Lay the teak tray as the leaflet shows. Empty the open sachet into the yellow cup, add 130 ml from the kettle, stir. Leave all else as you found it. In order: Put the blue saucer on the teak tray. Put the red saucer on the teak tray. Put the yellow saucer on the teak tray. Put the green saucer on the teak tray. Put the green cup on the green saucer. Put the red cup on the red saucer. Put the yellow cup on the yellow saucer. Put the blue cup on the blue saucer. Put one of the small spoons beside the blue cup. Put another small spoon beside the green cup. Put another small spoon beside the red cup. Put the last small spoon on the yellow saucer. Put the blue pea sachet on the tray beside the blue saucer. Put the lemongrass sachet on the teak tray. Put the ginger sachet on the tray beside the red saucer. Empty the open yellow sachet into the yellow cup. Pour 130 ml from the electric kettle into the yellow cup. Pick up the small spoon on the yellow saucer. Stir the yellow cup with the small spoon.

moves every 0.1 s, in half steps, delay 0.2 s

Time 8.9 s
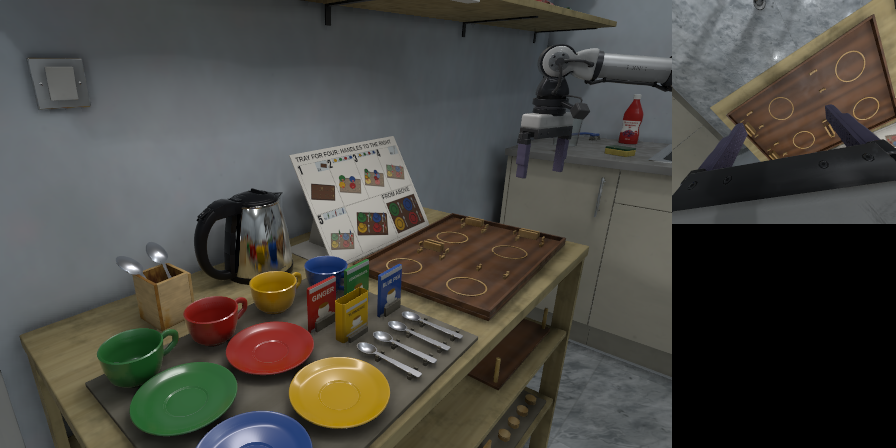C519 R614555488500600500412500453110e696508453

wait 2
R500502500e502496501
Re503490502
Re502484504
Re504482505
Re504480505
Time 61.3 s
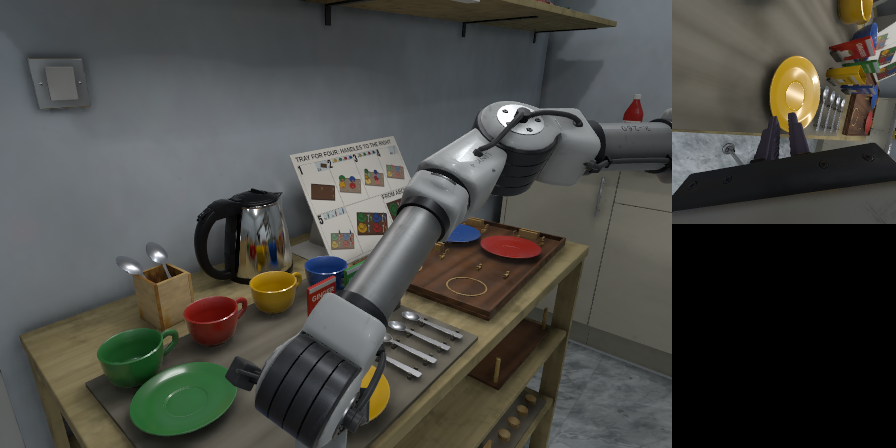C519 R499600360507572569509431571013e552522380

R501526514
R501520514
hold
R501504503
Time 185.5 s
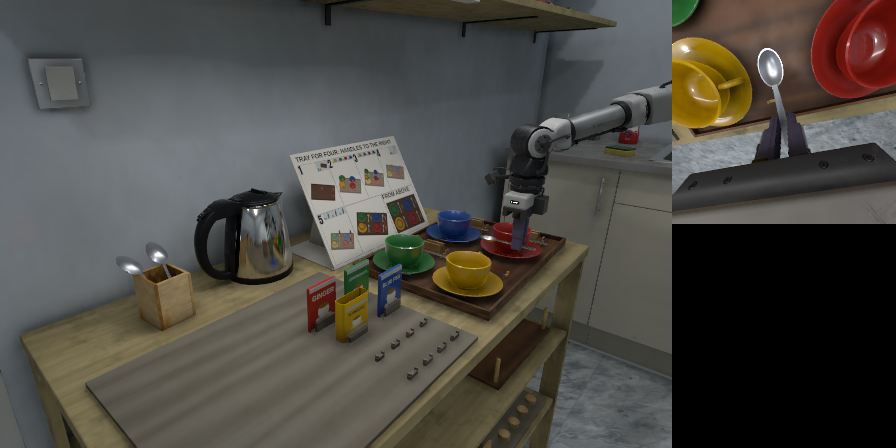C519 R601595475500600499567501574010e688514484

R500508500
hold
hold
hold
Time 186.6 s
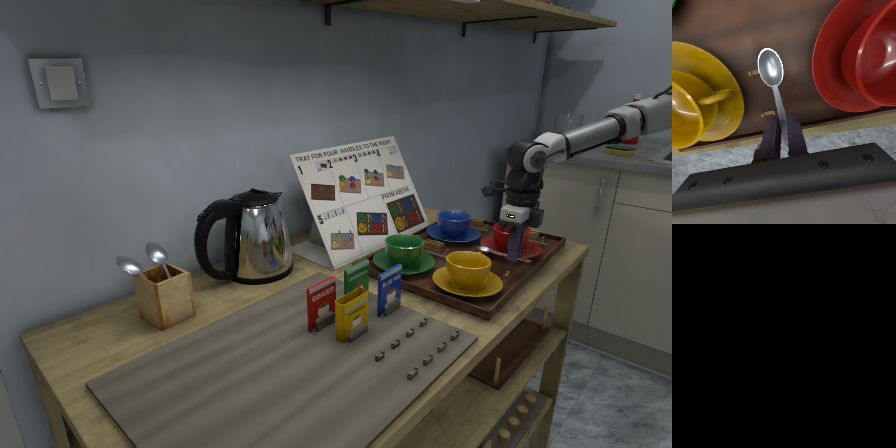C519 R599602476500600500566500575010e686518485

R478530506
R492528507
R496522502
R500512500
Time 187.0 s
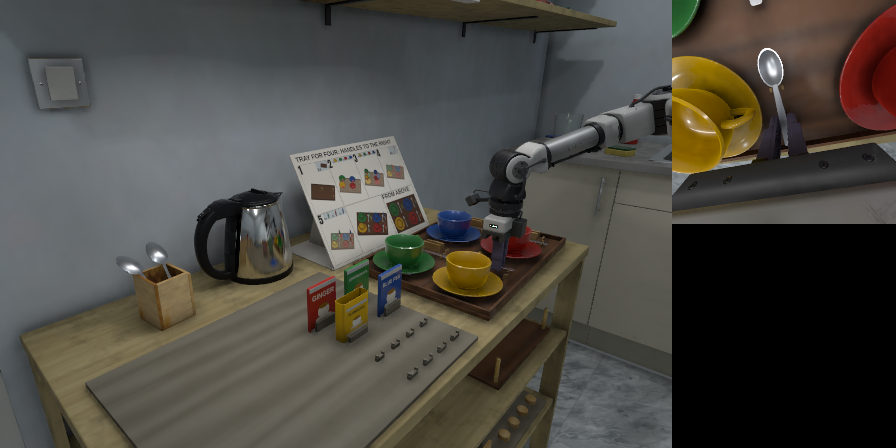C519 R592607476500600500565500576010e677522488

hold
hold
hold
R500500500500500500510
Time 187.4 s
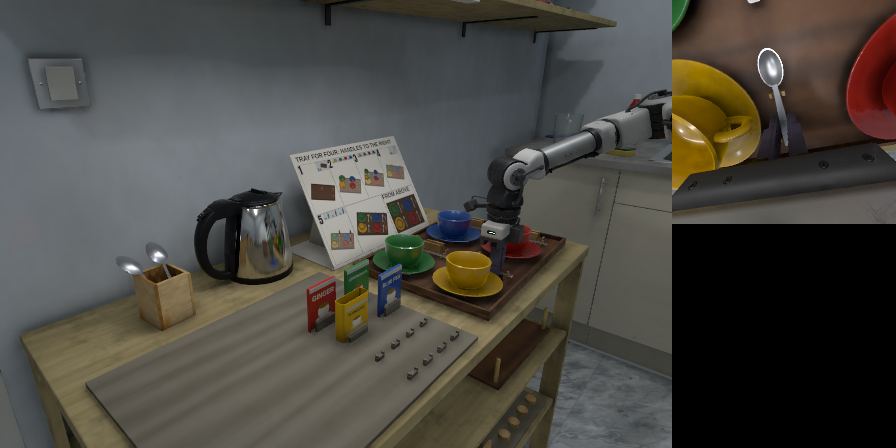C519 R591610476500600500565500576010e676523488

R500500500500500500508
hold
hold
hold
hold
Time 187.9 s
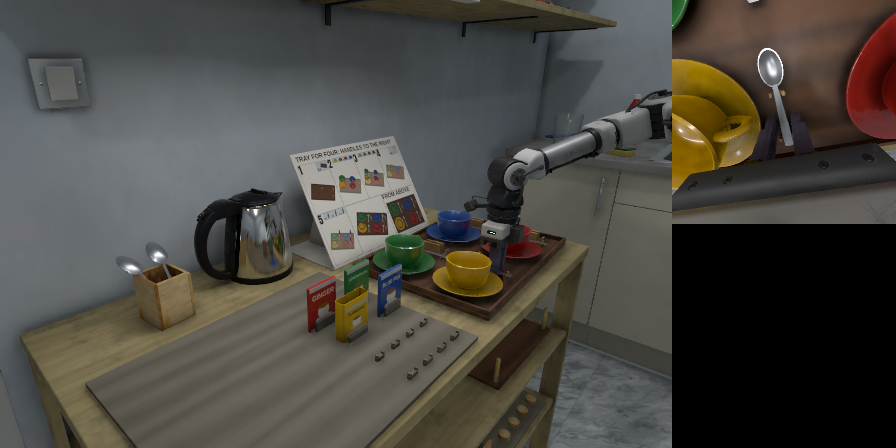C519 R591610476500600500565500576019e676523488

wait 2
R503480499
R503458495
R501430487500494500500e509466496
R494412475500486500500e502458497
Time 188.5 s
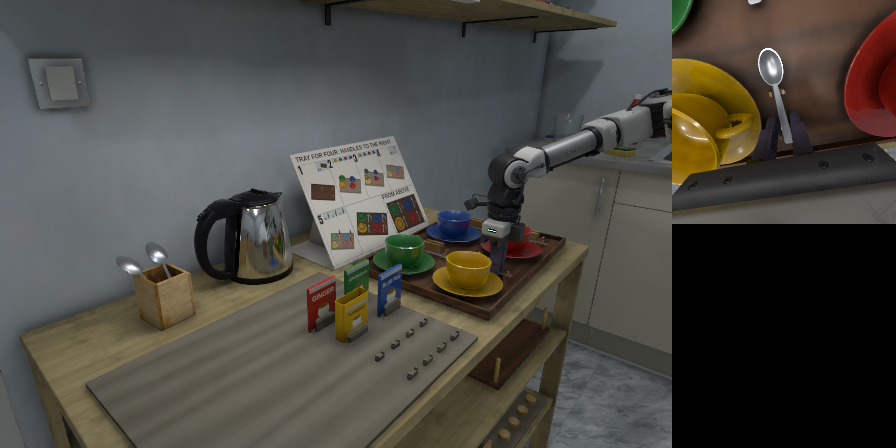C519 R592608476500600500565500576018e677523488

R481402461500474500500e485450498
R469408447500464500512e467452501
R452428432498452499500e440468507
R438450427498444499500e418482510
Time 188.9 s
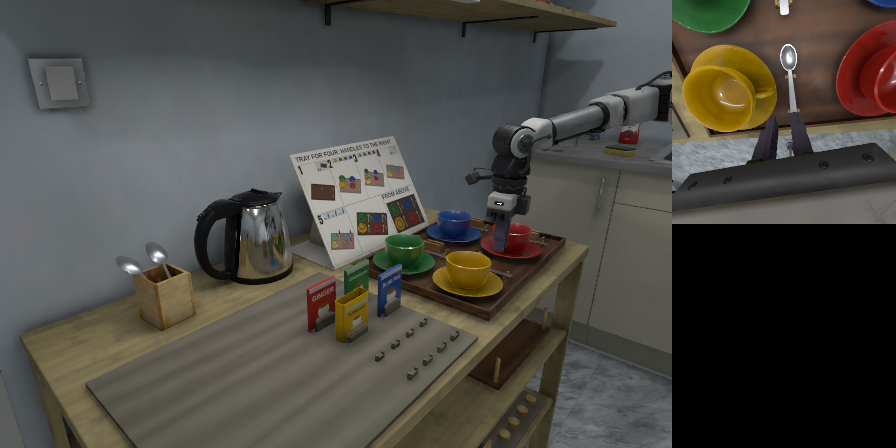C519 R589590470499600500555500583018e677514487

R429474424500440500500e402496510
R424488428500440500500
R417498435500440500500
R414500445500440500500
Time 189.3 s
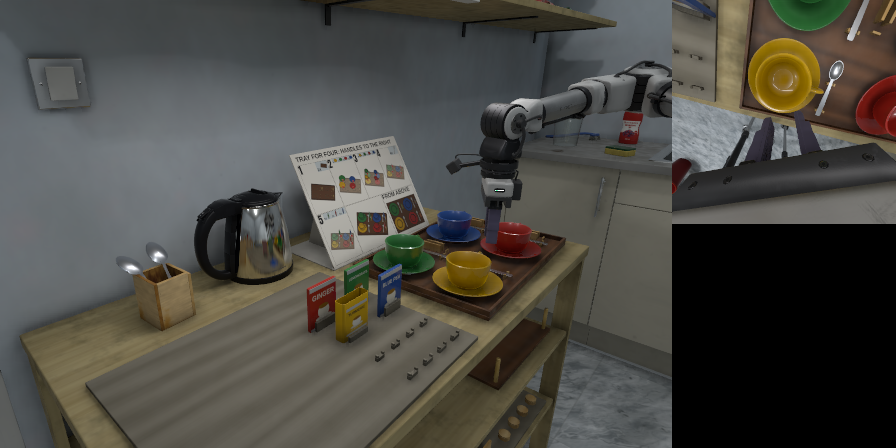C519 R577581455500600500519500598030e662509489

R407500457500440500500
R403500469500440500500
R398502480499438502500
R397504486499440502500
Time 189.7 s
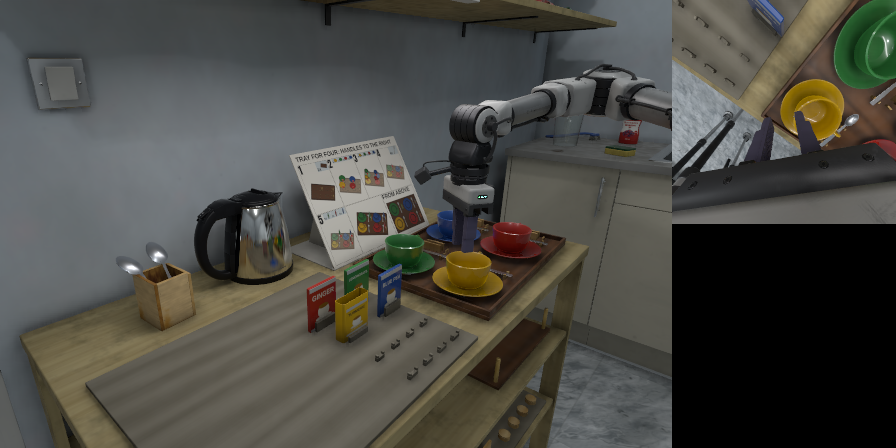C519 R559581445501600500477500597030e640511488

R397506493499442502500
R404508497500444500500
R425510502502454501500
R447510504501468503500
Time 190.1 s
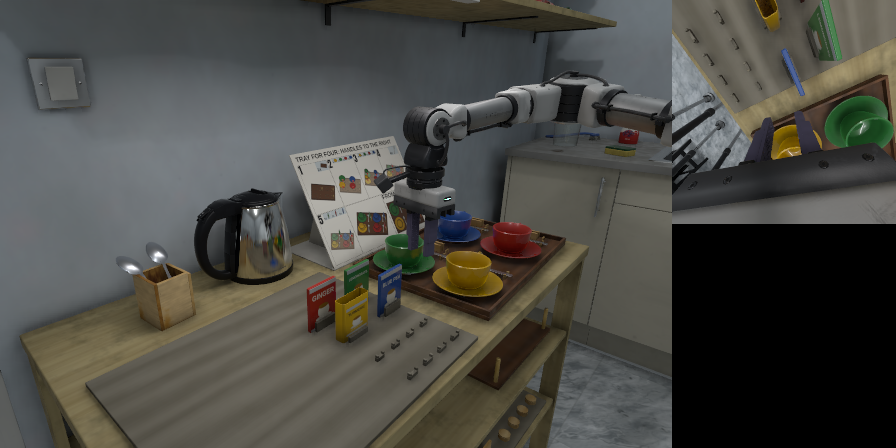C519 R538582442500600499439501579030e621514482

R472506504501484503500
hold
hold
hold
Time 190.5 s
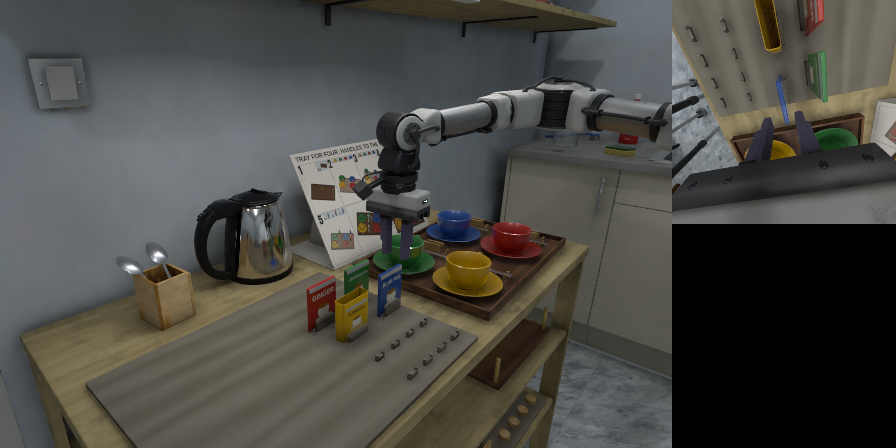C519 R528583442500600500425500566030e611516478

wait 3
R494512494500502500500
R489524491500504500500
R488538488500504500500
R491544492500504500500
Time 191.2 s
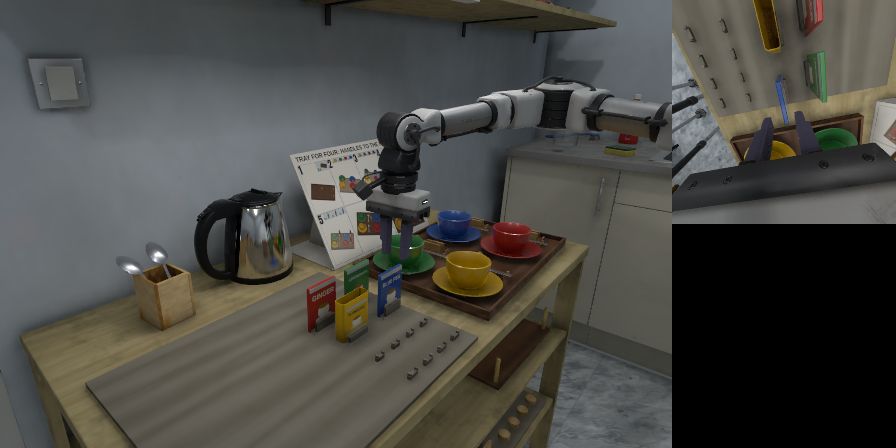C519 R528584442500600500425500566030e611517478

R496546495
R498544499
R500540500
R500532500
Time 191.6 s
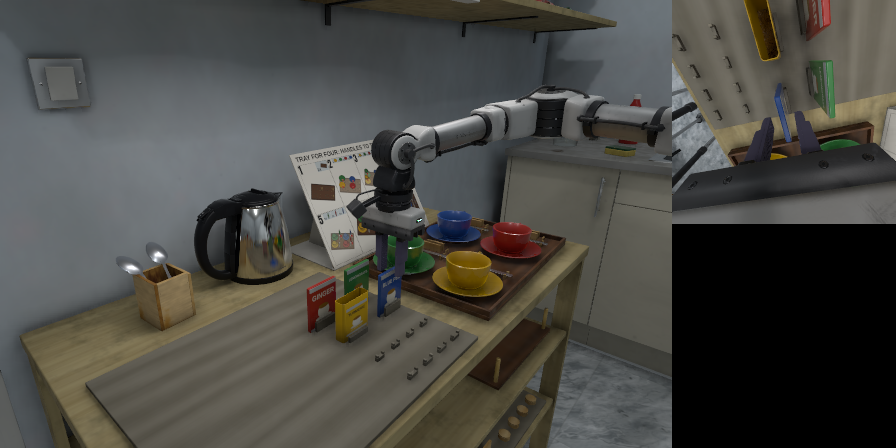C519 R526592440500600500427500568030e608521476

R500518500
hold
hold
R500500500500500500470
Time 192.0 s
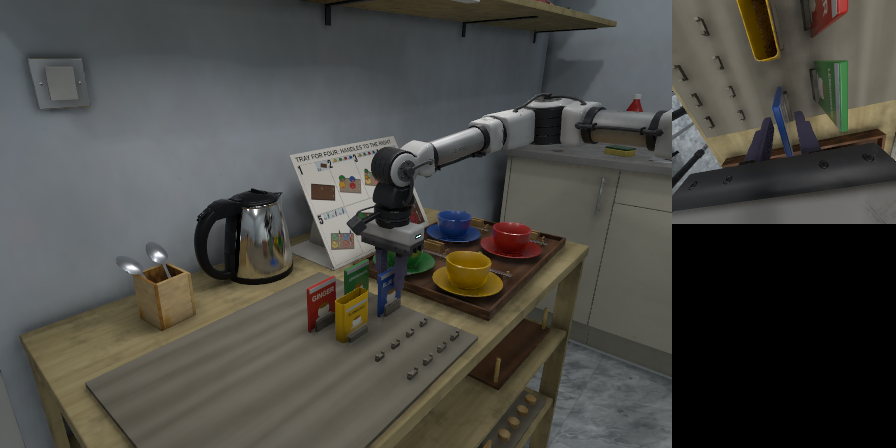C519 R526599440500600500427500568030e608524476

hold
hold
hold
hold
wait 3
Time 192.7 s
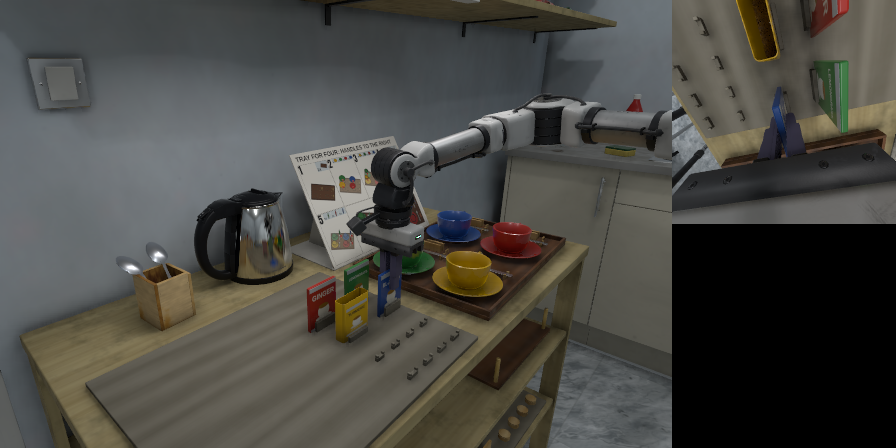C519 R526599440500600500427500568006e608524476

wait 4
R500482500
R500460500
R502440504500502500500
R505430507
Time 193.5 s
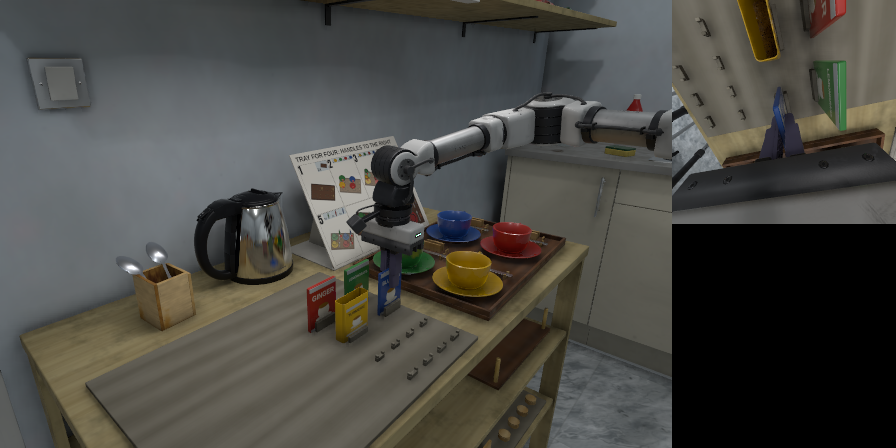C519 R526597440500600500427500568005e608524476

R510418518500508500500
R521410528500514500500
R533414547500522500500e546462520
R542426564498528499500
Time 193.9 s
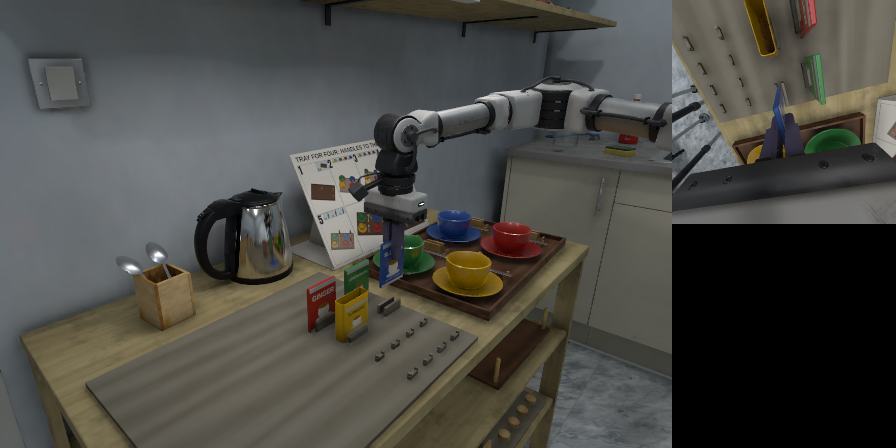C519 R528582443500600500429499571005e610516477

R551448579499532497500
R558466587501532498500
R562484592500532500500
R563494595500534500500
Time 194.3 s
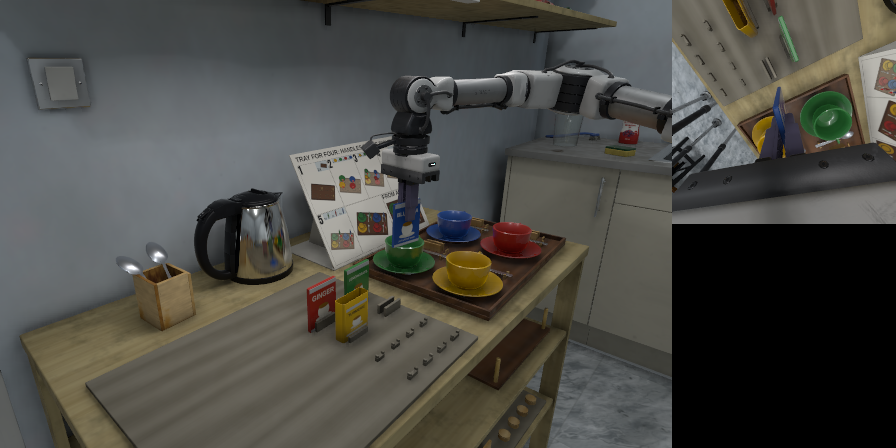C519 R537568456500600500445500583005e621509482

R563500595500534500500
R561500594501534498500
R563500595500534500500
R562500596500534500500
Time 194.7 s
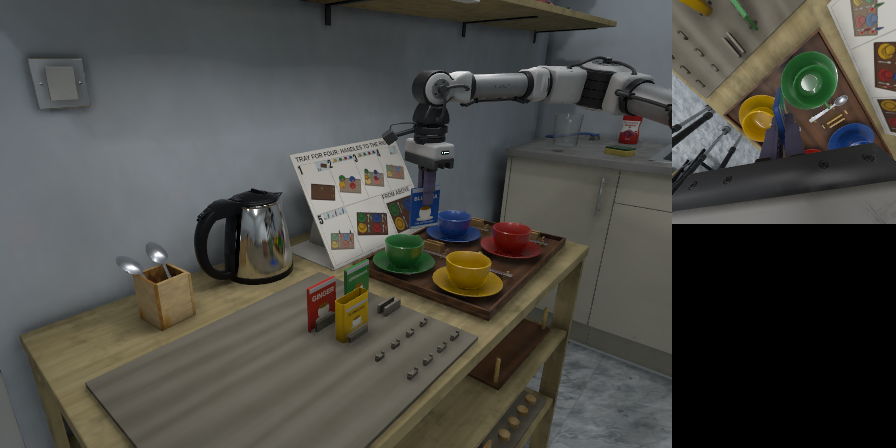C519 R549567475500600500466500594005e637508487

R562500596500534500500
R561500594501532498500
R561500594501532498500
R563500595500534500500
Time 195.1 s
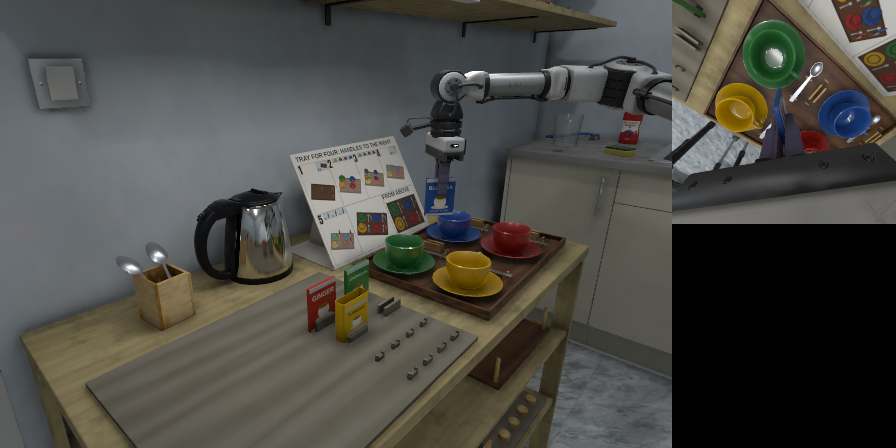C519 R562567495500600500489500599005e651508489

R563500595500534500500
R563500595500534500500
R560500595500532500500
R562500596500534500500
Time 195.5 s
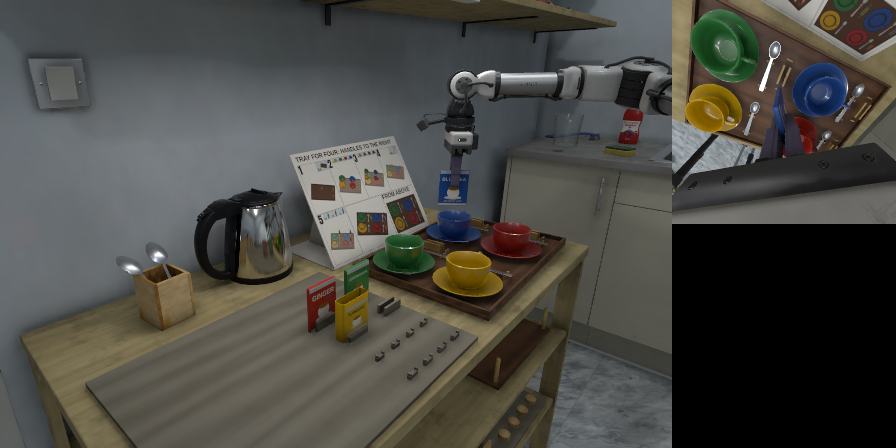C519 R575567514500600499513501599005e661508489

R561502594503534499500
R563506595503534499500
R559516593500532500500
R559530590500532500500
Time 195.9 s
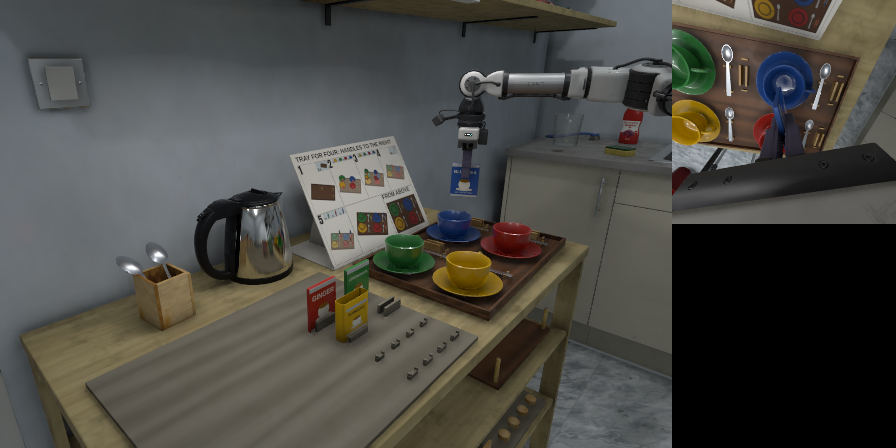C519 R587567533500600500536500593005e665509489

R552550581501532498500
R547566574503530499500
R537576559502524501500
R529578545502520501500
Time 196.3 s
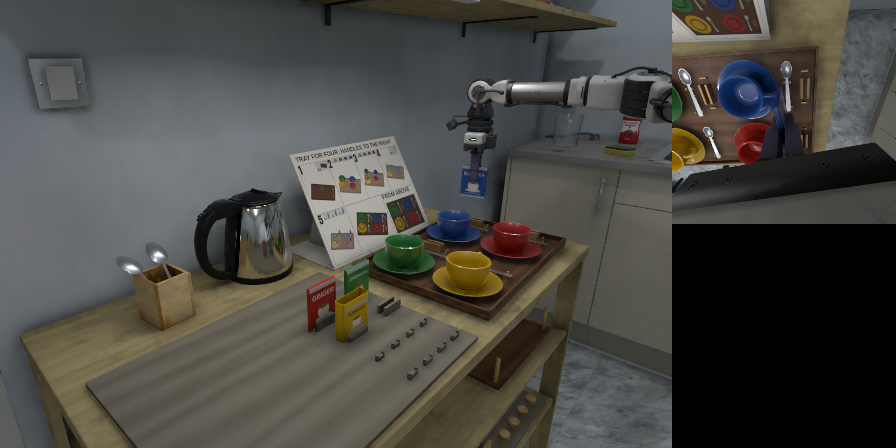C519 R599574551500600499556501583005e665513489

R518564529500514500500
R509546517501508498500
R502524508
R501508503
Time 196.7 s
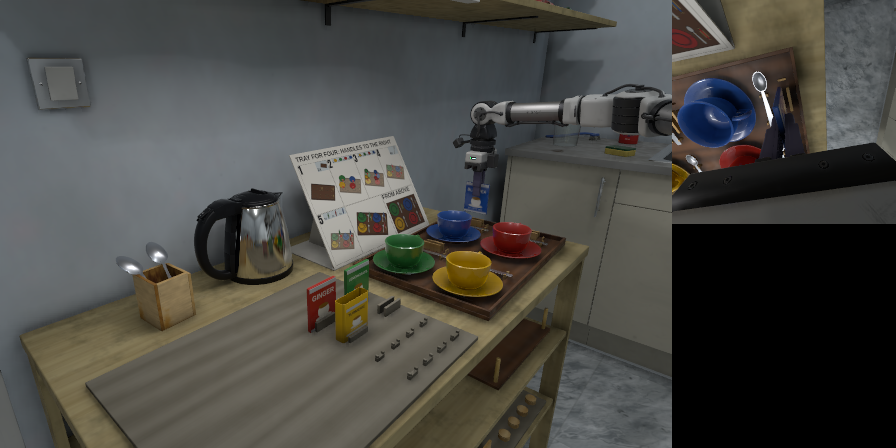C519 R605588559500600499566501575005e662521490

hold
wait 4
R500502500
R500506500500502500500
R500512500
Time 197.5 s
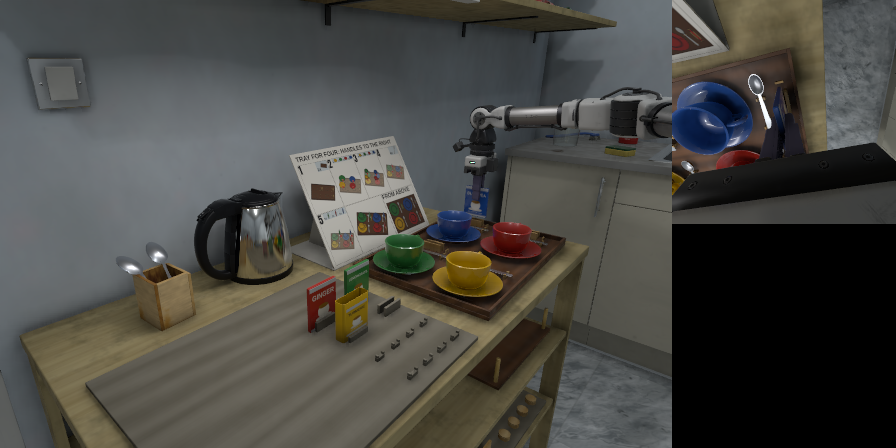C519 R605590560500600500567500575005e662523490

R500512500
R500512500
R500510500
R500512500
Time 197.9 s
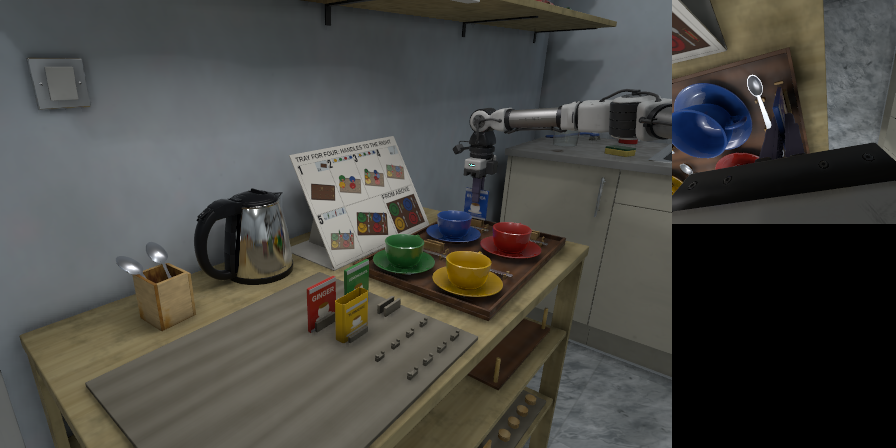C519 R605592560500600500567500574005e661524490

R500512500
R500512500
R500510500
R500510500
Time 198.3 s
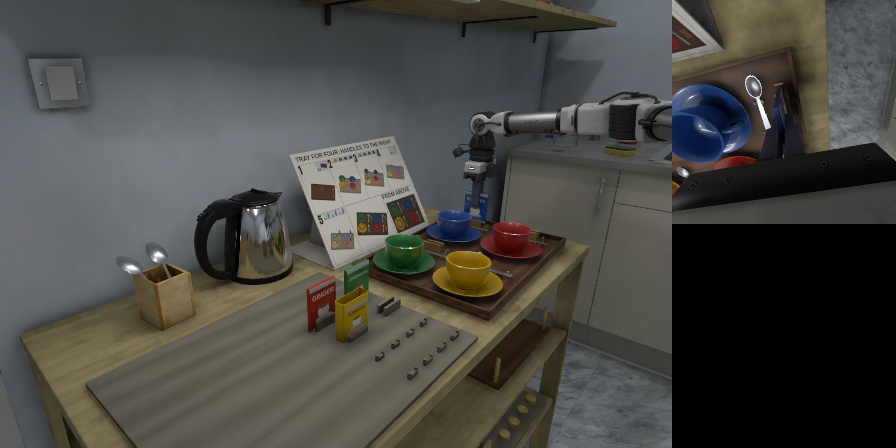C519 R605595560500600500567500574005e661525490

R500512500
R500510500
hold
hold
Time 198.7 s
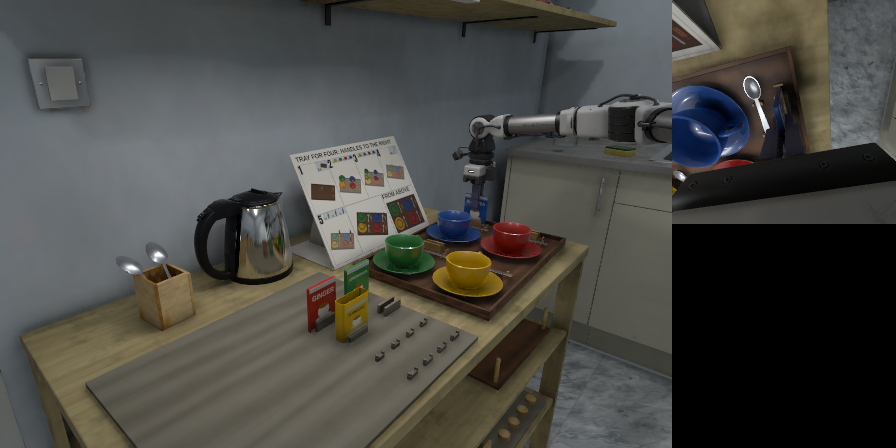C519 R605597560500600500567500574005e661526490

hold
R500500500499500502519
hold
R500500500500500500500
hold
R500500500
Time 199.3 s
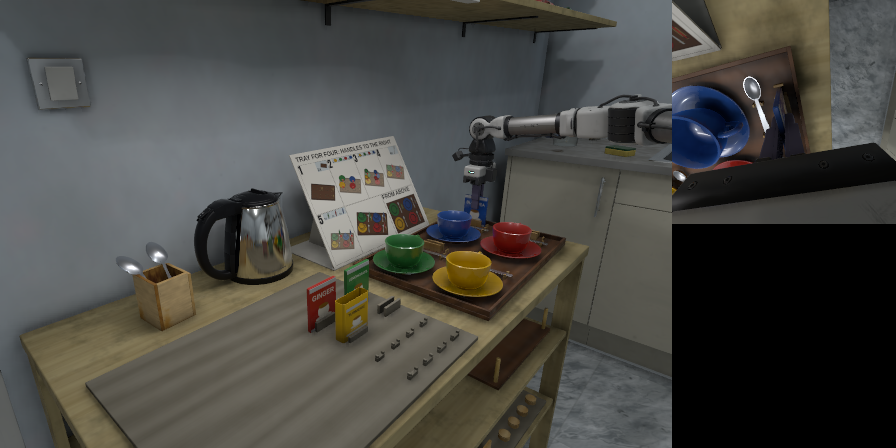C519 R605597560500600500567501574005e661527490

hold
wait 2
R500480500
R500458500
R501430498500496500500
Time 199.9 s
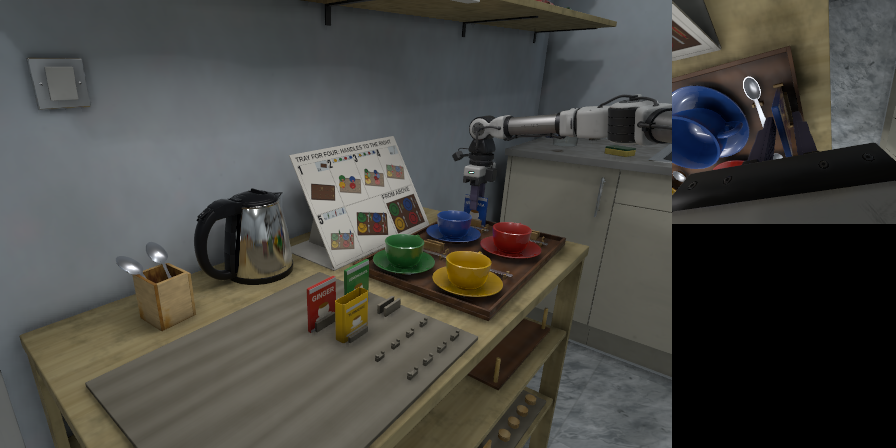C519 R605597560500600500567500574024e661526490

R497418494500492500506
R472434465500480500500
R444464433500468500500
R429490412500462500500
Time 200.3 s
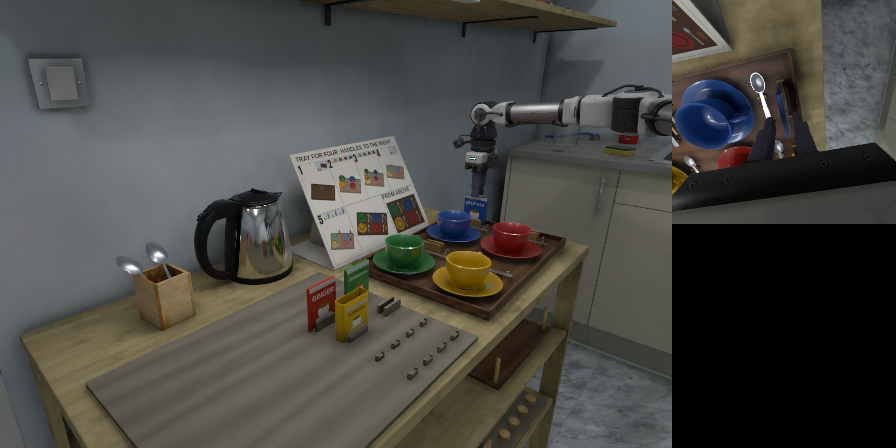C519 R605585559500600500565500576024e662520490

R427496411500464500500
R427500411500466500500
R427500411500466500500
R425500410498466499500
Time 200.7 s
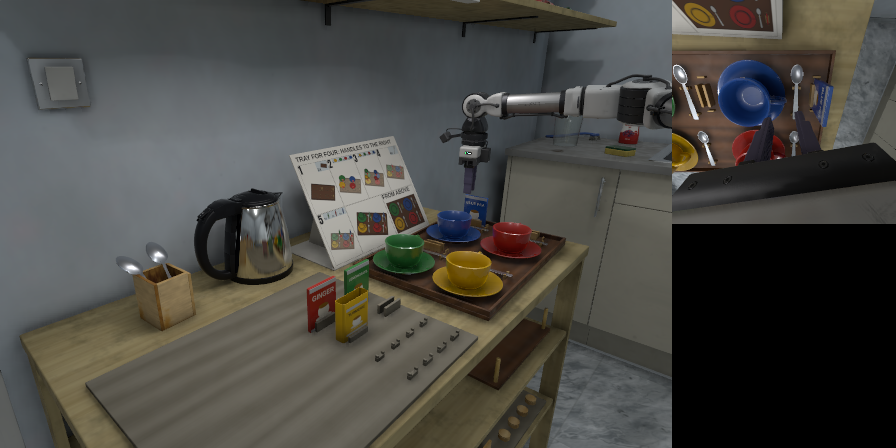C519 R592581544500600500546500589030e664516490

R425500410497466501500e468504502
R427500411497466501500e467506501
R428500409500464500500
R427500411500464500500
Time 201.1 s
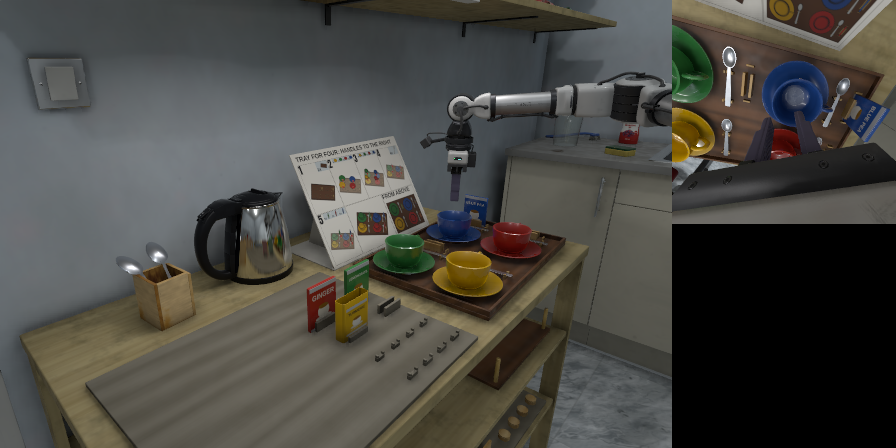C519 R577581526500600500523500597030e659515490

R427500411500466500500
R427500411499466502500
R427500411500466500500
R427500411500466500500
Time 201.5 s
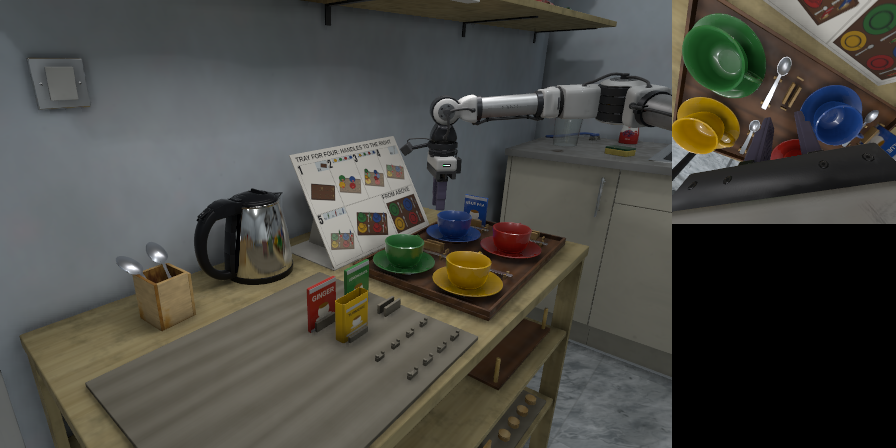C519 R562581508500600500499500600030e650515490

R425500410500466500500
R427500411499464502500
R427500411500464500500
R427500411500466500500
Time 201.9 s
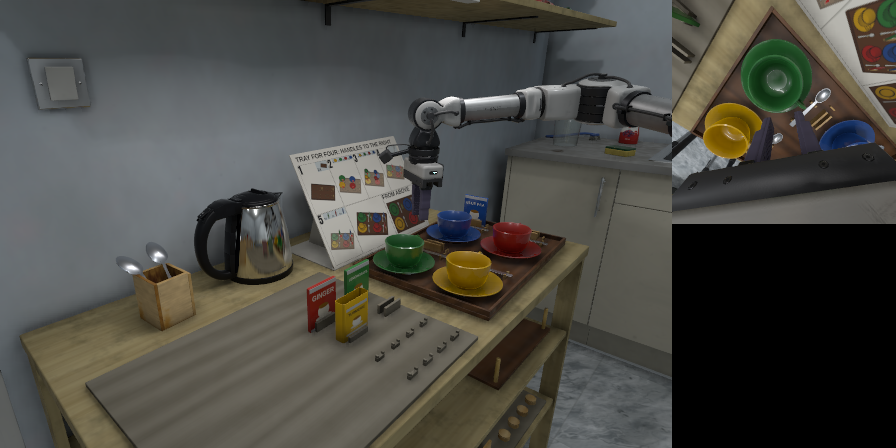C519 R547581489500600500475500597030e637515488

R427500411500466500500
R427500411497466501500
R427500411499466502500
R431504416500466500500
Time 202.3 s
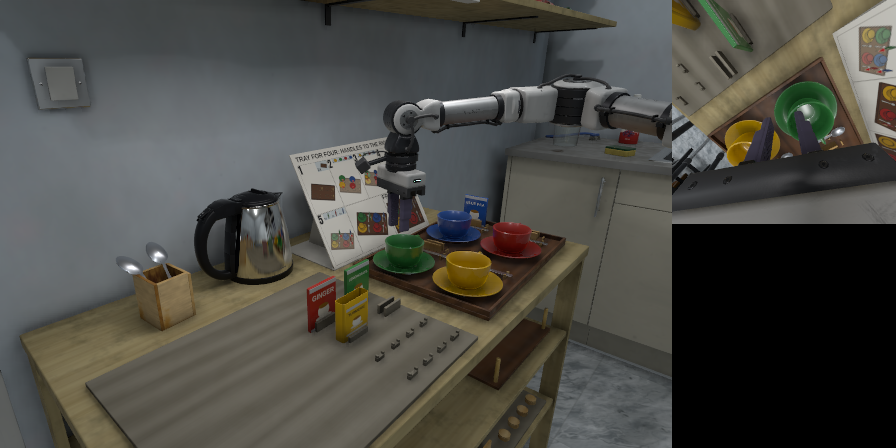C519 R532581471500600500452500588030e622516483

R438508424500466500500
R454512443500472500500
R468512463499478502500
R485508482
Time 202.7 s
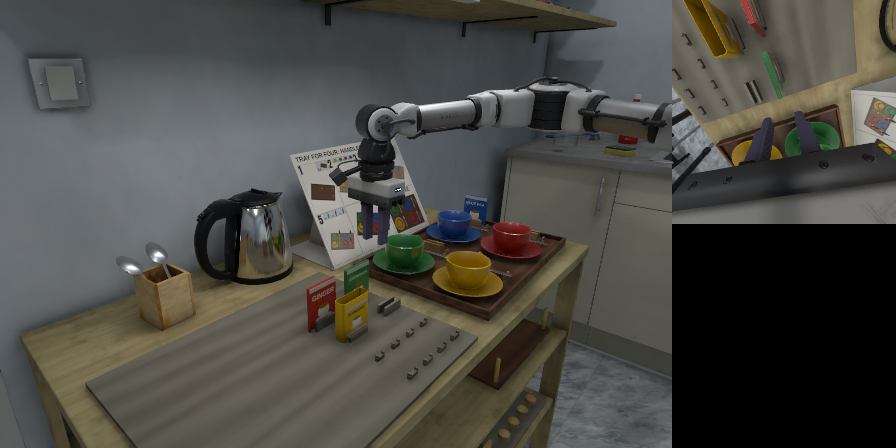C519 R518581454501600500432500573030e606517475

hold
hold
hold
hold
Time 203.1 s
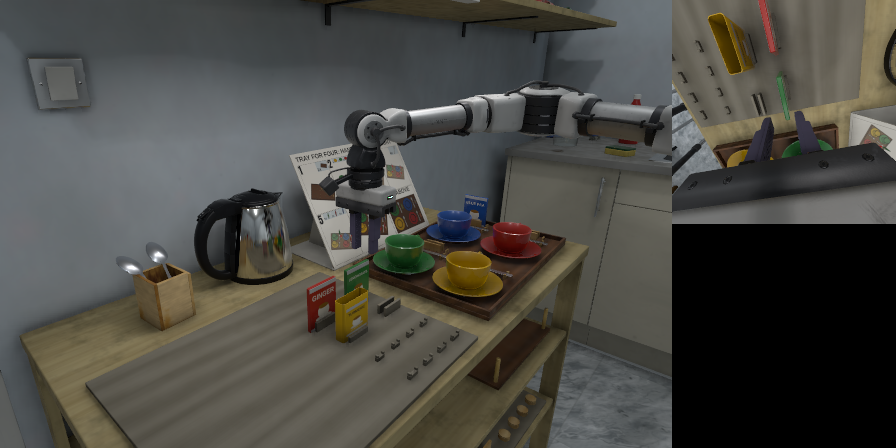C519 R514583449500600500425500566030e602518472

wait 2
R491510495
R484522488500502500500
R480538486500504500500
R484544488
R490548494
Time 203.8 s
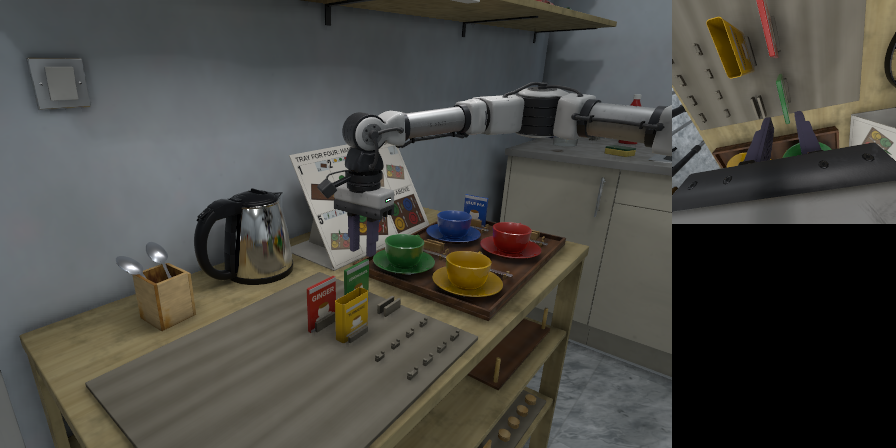C519 R513585448500600499426500567030e600520471

R495546497
R498542499
R500532500
R500518500
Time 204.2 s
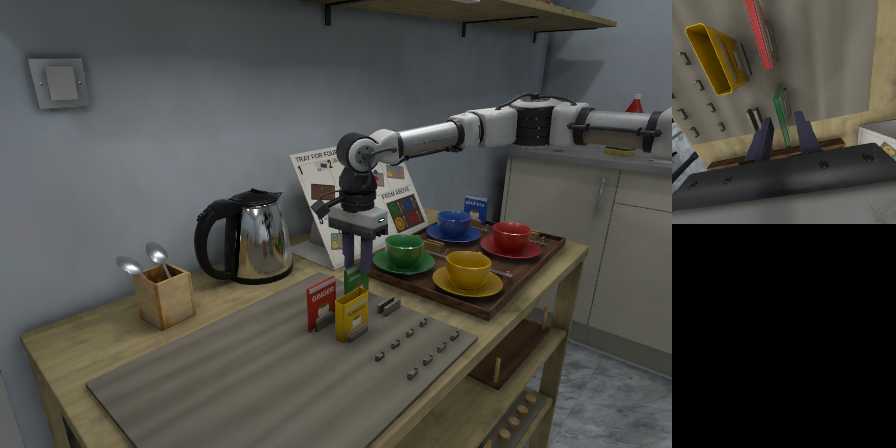C519 R510594447500600500426500568030e597524469

hold
hold
R500500500500502500470
hold
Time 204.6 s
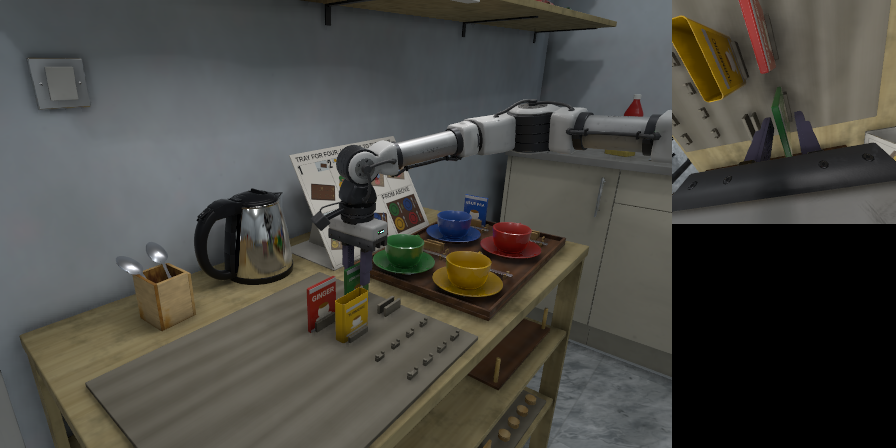C519 R510599446500600500426500568030e597527468

hold
hold
hold
hold
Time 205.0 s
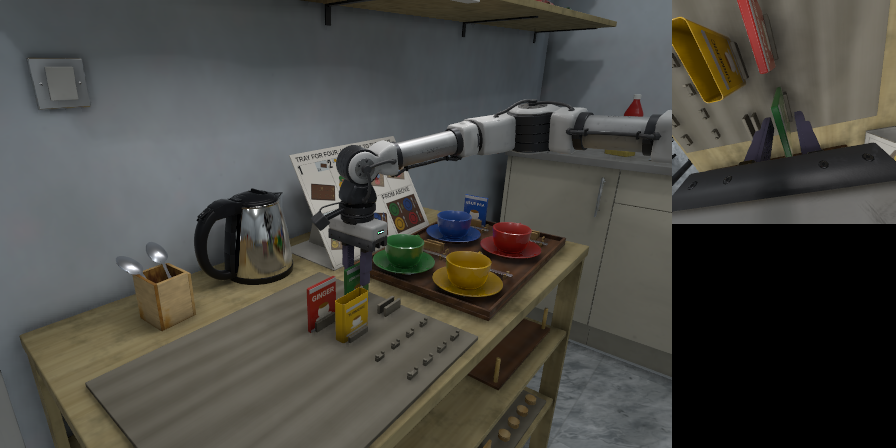C519 R510599446500600500427500568026e597527468

hold
hold
hold
hold
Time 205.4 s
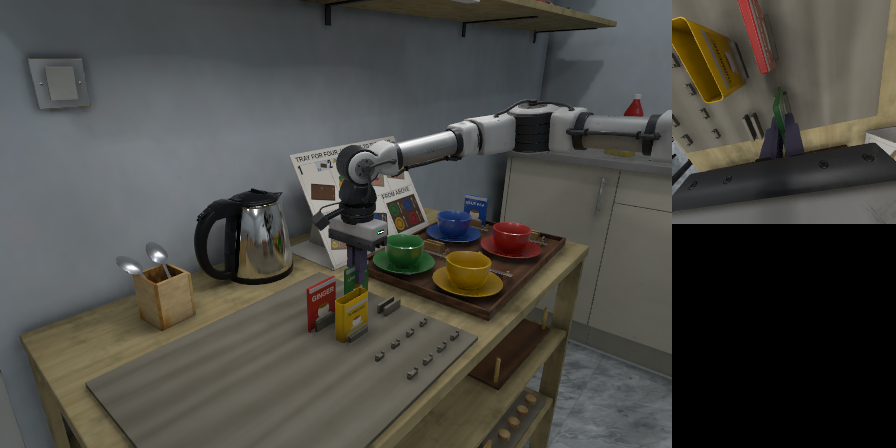C519 R510599446500600500427500568005e597527468

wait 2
R500480500
R502458501
R504436505500502500500
R510428511501506498500
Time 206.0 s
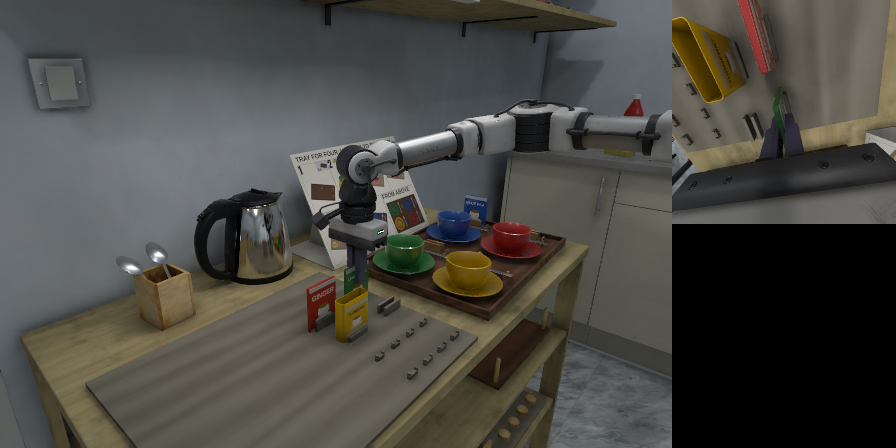C519 R510598446500600500427500568005e597526468

R520416525500518500500
R533414542500532500500
R550428564500544500500
R563450579501552498500e566478541
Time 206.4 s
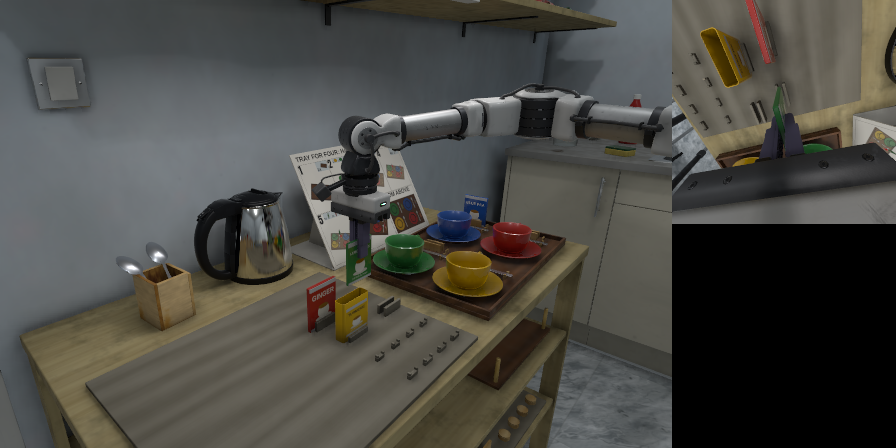C519 R512583449500600500431500572005e600518470

R571474588499558497500e579488544
R574488592498558499500
R575496594500558500500
R573498593500558500500
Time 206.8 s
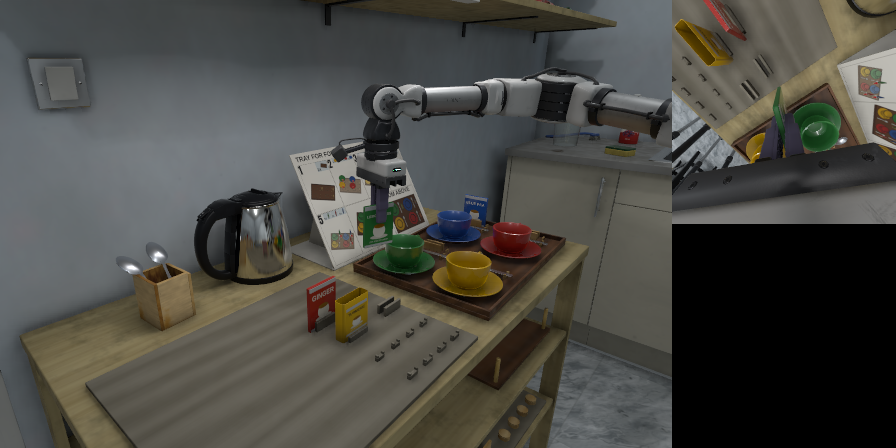C519 R524572464500600500460500592005e613513479

R574502592501560498500
R573502593501558498500
R575504594500558500500
R574510592500558500500
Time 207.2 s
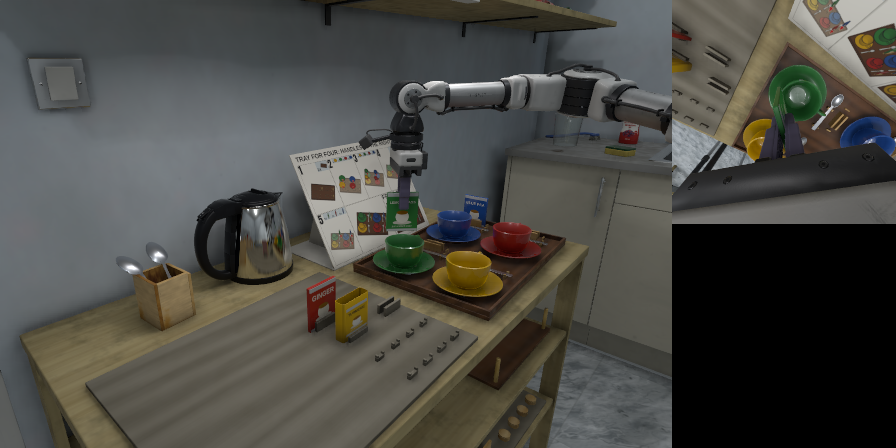C519 R539571483500600500501500600005e629511485

R570528587500556500500
R564546581500554500500
R554566571500548500500
R544572556500538500500
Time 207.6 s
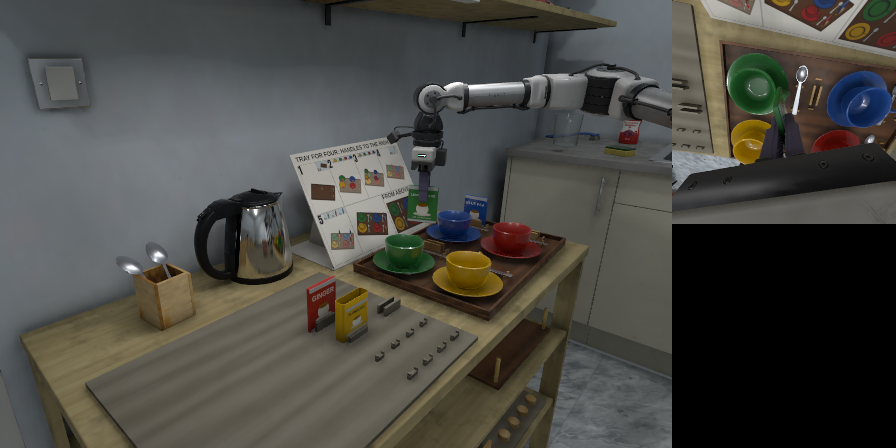C519 R554574501500600500540500592005e643511488

R531562539501526498500
R518544524500518500500
R508524510
hold
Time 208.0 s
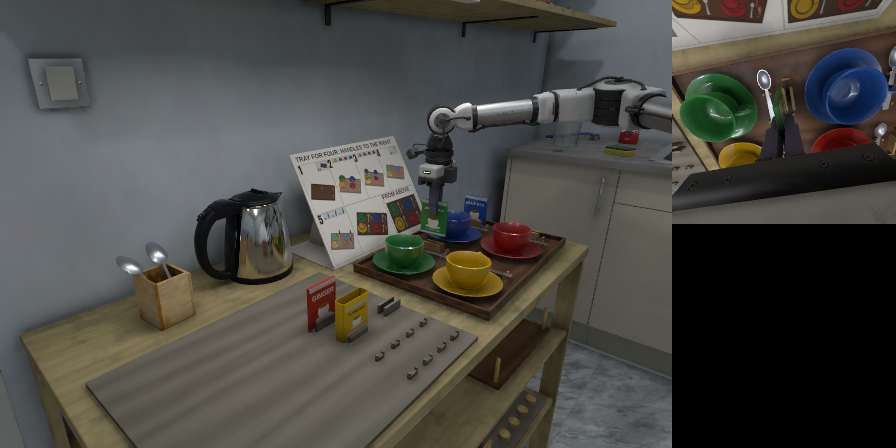C519 R563587513500600500564500577005e650517490

R500500500
hold
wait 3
R500502500
R499506502500502500500
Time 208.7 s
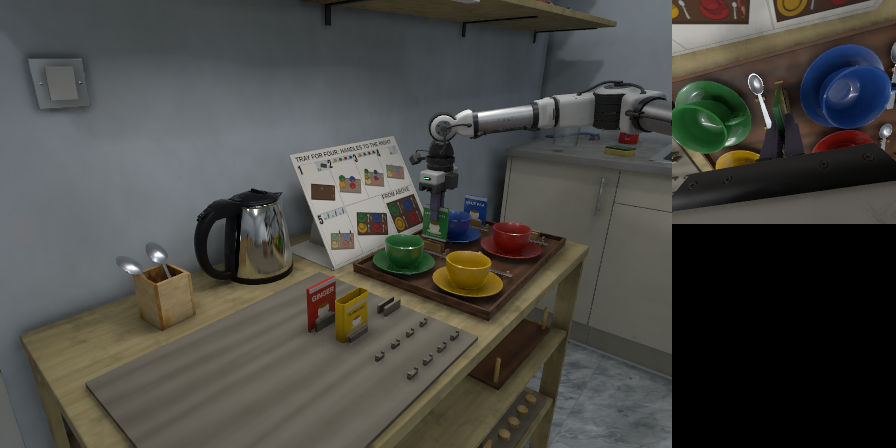C519 R564590514500600500567500574005e650519490

R497510501
R498512499
R500512500
R502512501
